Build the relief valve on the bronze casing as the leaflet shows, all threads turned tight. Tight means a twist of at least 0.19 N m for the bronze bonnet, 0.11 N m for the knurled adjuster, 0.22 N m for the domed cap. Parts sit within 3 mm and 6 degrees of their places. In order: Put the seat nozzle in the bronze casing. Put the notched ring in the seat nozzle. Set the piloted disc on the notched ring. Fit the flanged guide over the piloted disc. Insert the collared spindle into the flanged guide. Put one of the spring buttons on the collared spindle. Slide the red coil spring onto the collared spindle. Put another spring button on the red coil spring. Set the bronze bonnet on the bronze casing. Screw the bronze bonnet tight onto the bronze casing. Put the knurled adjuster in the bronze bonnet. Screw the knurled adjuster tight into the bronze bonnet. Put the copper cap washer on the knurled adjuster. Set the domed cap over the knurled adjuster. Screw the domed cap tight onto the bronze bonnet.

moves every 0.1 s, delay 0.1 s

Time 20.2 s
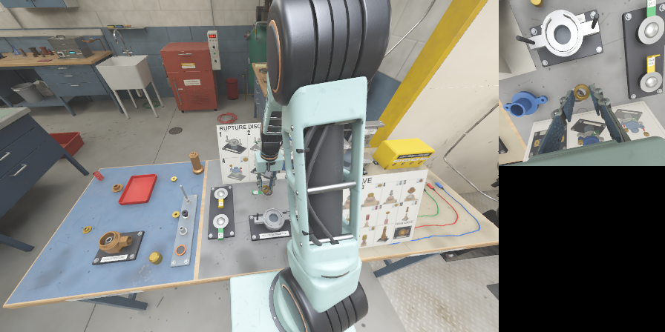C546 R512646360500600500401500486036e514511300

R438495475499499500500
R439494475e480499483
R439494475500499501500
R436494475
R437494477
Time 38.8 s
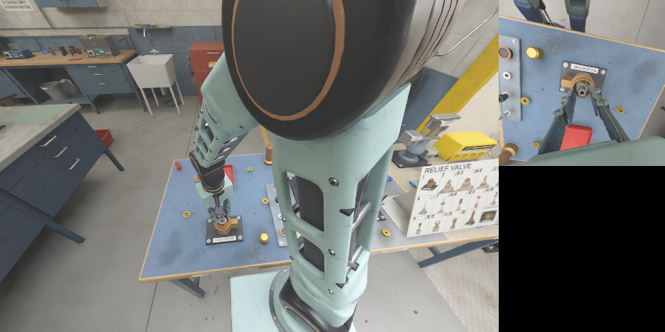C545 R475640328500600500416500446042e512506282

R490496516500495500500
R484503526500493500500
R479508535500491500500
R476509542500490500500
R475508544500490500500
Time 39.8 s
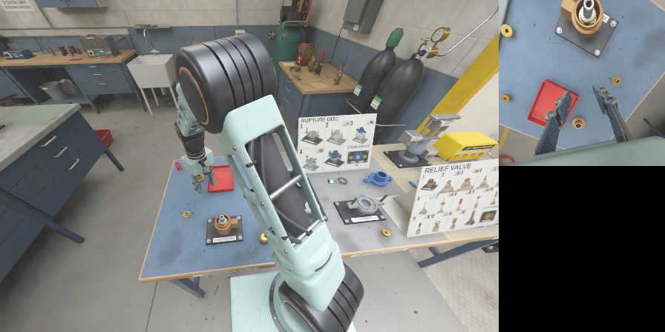C546 R452645367501600499437500422052e492524309

R475510544501490501500
R476512542501490500500
R475515542501490501500
R477518540501491501500
R481517534501492501500
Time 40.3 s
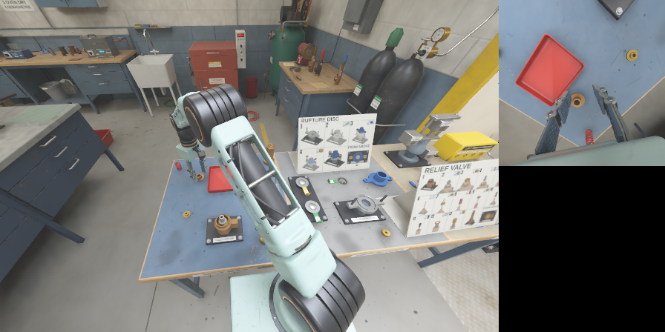C546 R439653390501600499453499412052e484545325

R484515527501493501500
R489511519501495501500
R493507513
R496503506501499500500
hold
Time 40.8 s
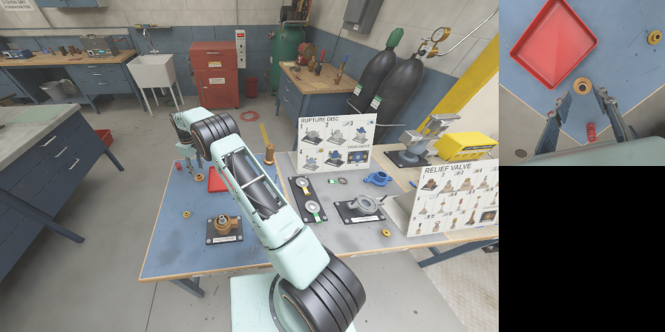C546 R434658400501600499460500408052e481560332

R499500500
hold
hold
R500507499500500501492
R500513498
R500517499500500500500
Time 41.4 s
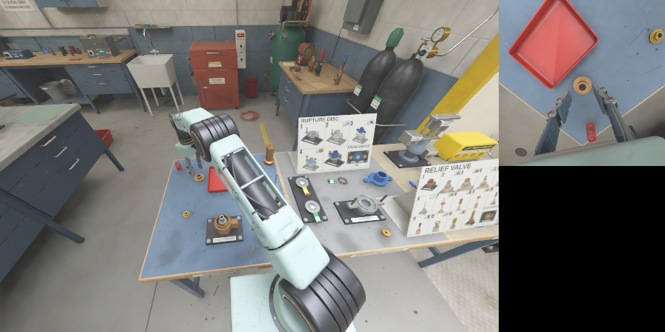C545 R434660400500600500461500408050e481560332

R500517499
R500514499
R500510499
R500506500
hold
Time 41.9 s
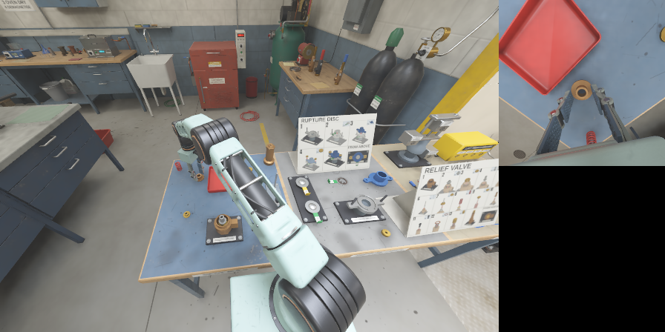C545 R434667399500600500461500408044e480563333

hold
R500500500500500500472
hold
R500500500
hold
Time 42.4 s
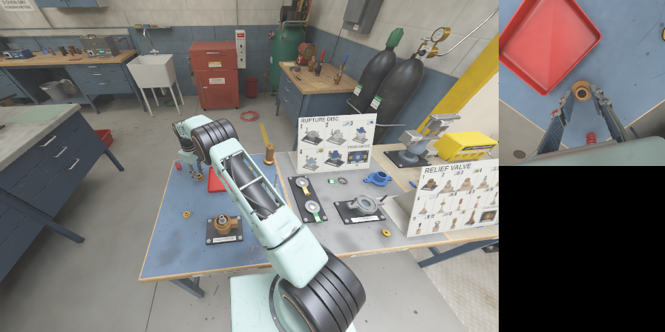C546 R434667399500600500461500408028e480563333

hold
hold
hold
hold
R500490500
R500480500
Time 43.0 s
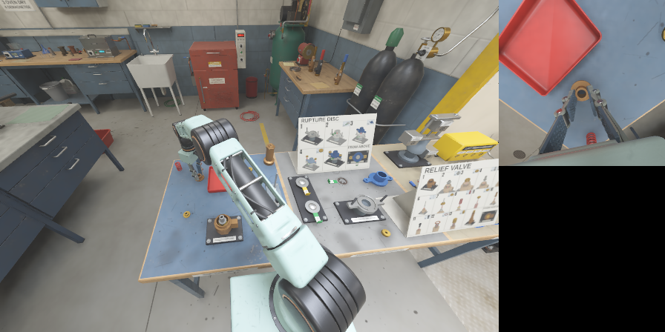C546 R434667399500600500461500408027e480563333

R500468500
R500463500
R500464500
R500469500
R500478500
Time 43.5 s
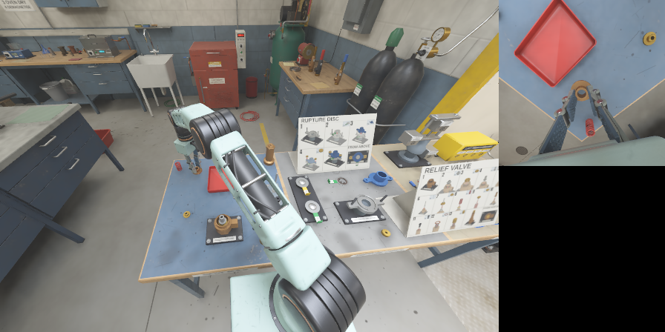C545 R434650399500600500461500408027e482554330

R500485500
R500492500
hold
hold
B499500500
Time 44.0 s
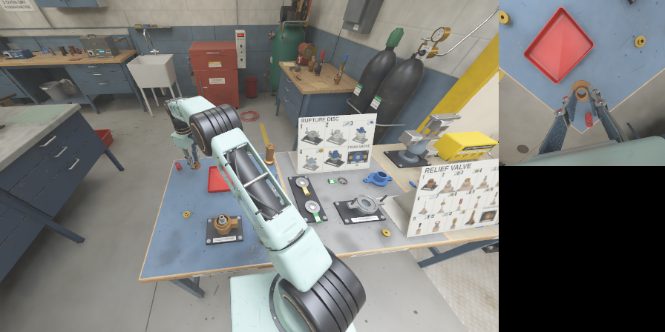C546 R434645399500600500461500408027e483553329

B491504500
B478511499
B465516498
B460518498
R500499499501500500500 B464517499
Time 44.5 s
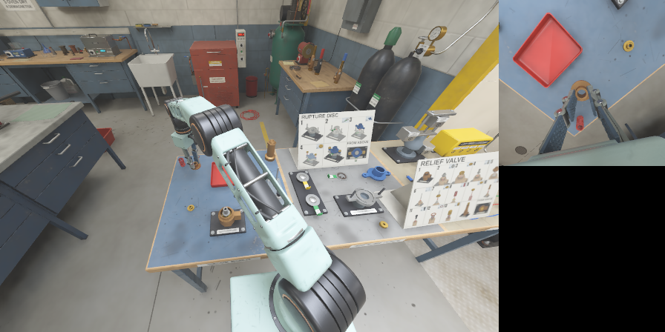C545 R434645399500600500461500408027e483553330

B477511500
R501501502
hold
hold
hold
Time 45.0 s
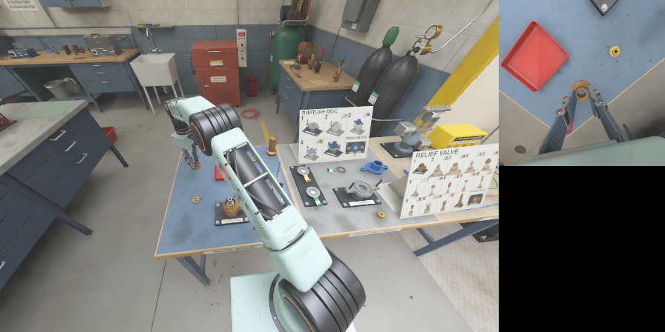C546 R434645399500600500460500408027e483553329

hold
hold
hold
R507497492500501500500
R515494483500503500500
R524490474500504500500
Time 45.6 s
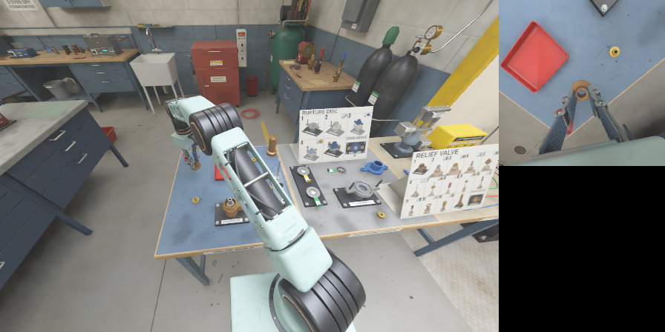C546 R436645397500600500459500409027e485547326

R530488468500505500500
R533487465499506500500
R535487464499507499500
R535487463499508499500
R535488463499508499500
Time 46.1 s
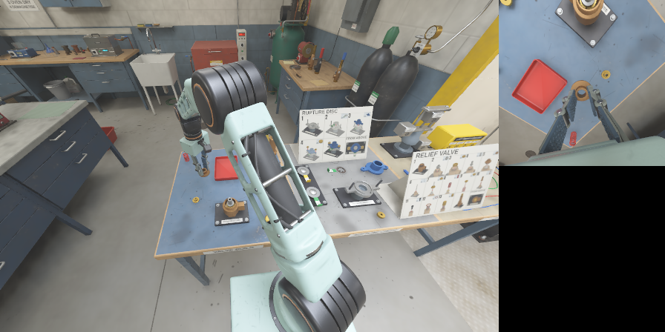C546 R453638379499600501449501414027e496524312

R534488463499507499500
R535489463499507499500
R534491463499508499500
R533495463498508499500
R528501468499506499500
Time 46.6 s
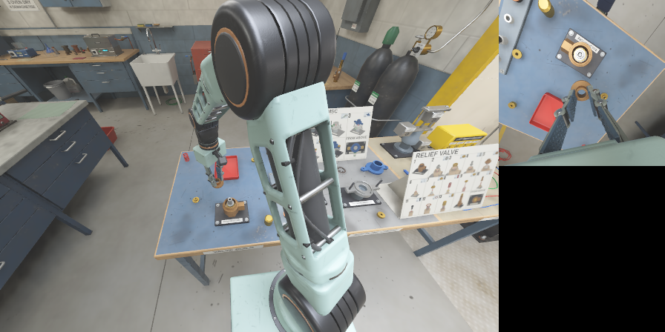C545 R471633359499600501437501422027e509511295

R523505475499505500500
R516506481499503500500
R511505488499502499500
R505503494
hold
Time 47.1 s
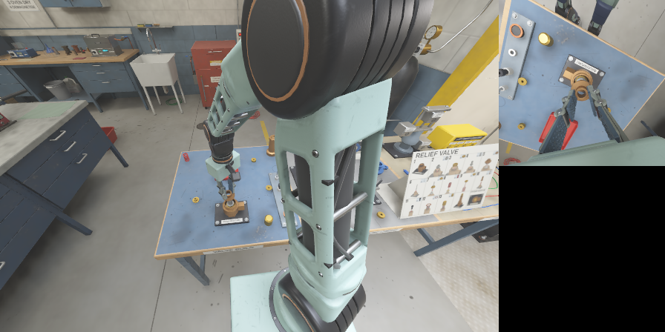C545 R481636347500600500432500426027e513508290

R500499500
hold
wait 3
R500503500
R500507499
R500509499
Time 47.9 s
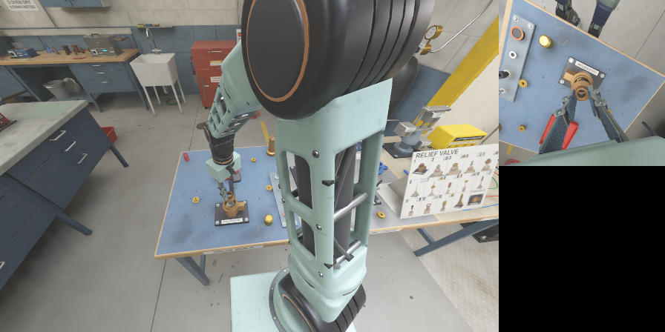C545 R481636347500600500432500426027e513508290

R500508500
R500507500
R500507500
R500509500
R500509500
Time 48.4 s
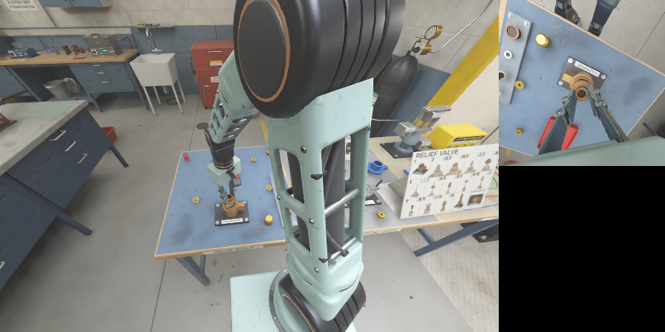C545 R481641347500600500432500426027e511510293

R500505500
hold
hold
R500501500500508500500
R500503500500516500500
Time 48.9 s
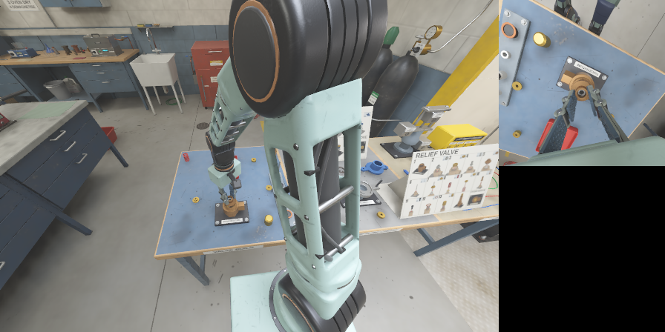C546 R481643347500600500431500427027e510510294

R500503500500518500500
R500503500500518500500
R500503500500518500500
R500503500500519500500
R500503500500519500500
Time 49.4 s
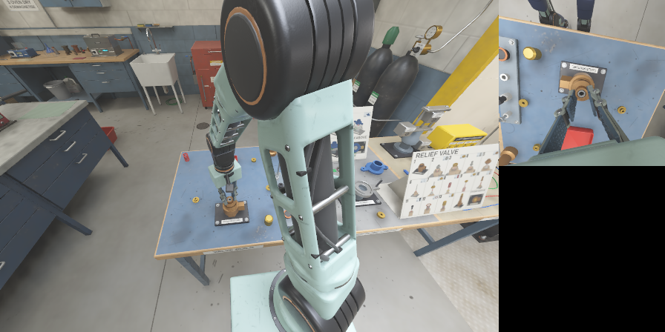C546 R481645347500600500411500455027e508511294

R500503500500518500500
R500503500500518500500
R500503500500517500500
R500502500500511500500
hold
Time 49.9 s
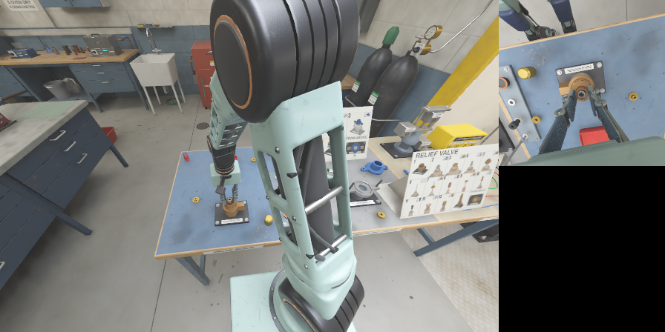C545 R481646348500600500401500486027e506511294

hold
R500502500500500500512
hold
hold
hold
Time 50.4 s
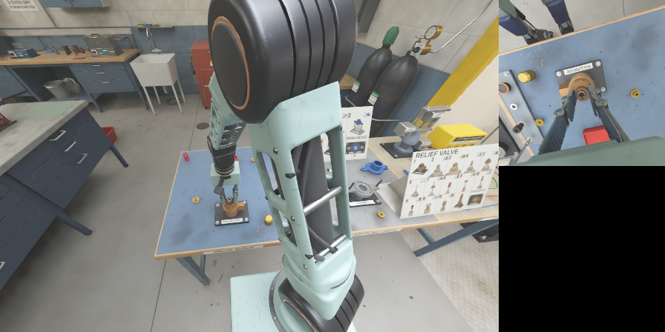C546 R481647347500600500401500488038e506511294

hold
R500500500
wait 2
R500491500
R500481500
R502479501
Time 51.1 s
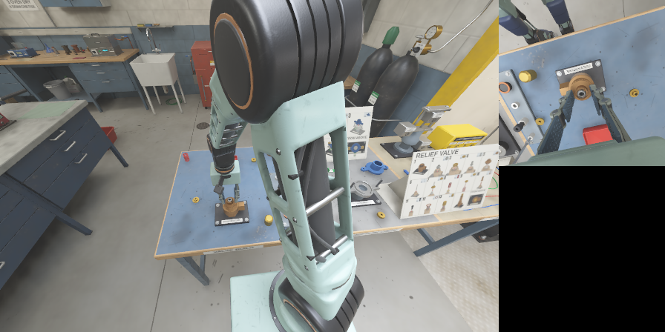C546 R481643347500600500401500488039e508510292

R506483504500501500500
R515487512
R524490520500501500500
R533491527500502500500
R538491530e505502509
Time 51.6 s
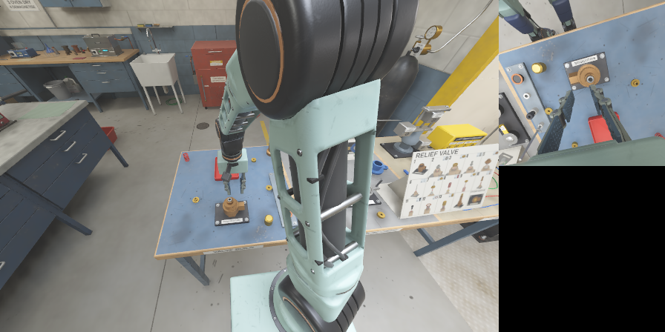C545 R491636355500600500401500490039e513509292

R539491531500501500500
R538491530500502500500
R540490532
R540490532500502499500
R540491532501502499500
